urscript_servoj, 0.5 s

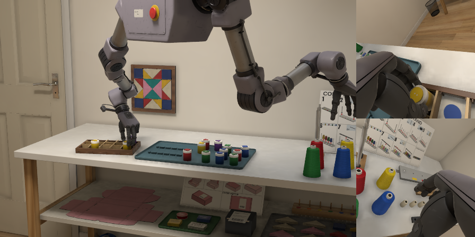R joints 18 -1 95 -1 -76 0, 576 -267 262, 0 0 -100, 100 0 0, 96, tips 15 -12 123, 26 105 124, 5 106 125, -16 106 122, -40 102 103. L joints -1 46 44 85 -85 -137, 195 581 52, 0 0 -100, 2 100 0, 30, tips 15 -23 125, 22 -68 126, 5 -68 125, -12 -43 56, -28 -40 51. Torso joints 738. Base. Camera -960 -1298 610, 60 78 -20, 79 -61 0
servoj([0.3152, -0.0093, 1.6623, -0.0090, -1.3317, -0.0009]) # right
rq_move(0) # right
set_thumb([0.015, -0.012, 0.123]) # right
set_index([0.026, 0.105, 0.124]) # right
set_middle([0.005, 0.106, 0.125]) # right
set_ring([-0.016, 0.106, 0.122]) # right
set_little([-0.040, 0.102, 0.103]) # right
servoj([-0.0112, 0.8110, 0.7621, 1.4875, -1.4889, -2.3996]) # left
rq_move(175) # left
set_thumb([0.015, -0.023, 0.125]) # left
set_index([0.022, -0.068, 0.126]) # left
set_middle([0.005, -0.068, 0.125]) # left
set_ring([-0.012, -0.043, 0.056]) # left
set_little([-0.028, -0.040, 0.051]) # left
set_torso([0.738])
set_base([0.000, 0.000, 0.0000])

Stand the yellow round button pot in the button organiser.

servoj([-0.0124, 0.8112, 0.7639, 1.4880, -1.4879, -2.3983]) # left
rq_move(164) # left
set_thumb([0.015, -0.021, 0.125]) # left
set_index([0.022, -0.070, 0.126]) # left
set_middle([0.005, -0.070, 0.125]) # left
set_ring([-0.012, -0.042, 0.057]) # left
set_little([-0.027, -0.040, 0.051]) # left
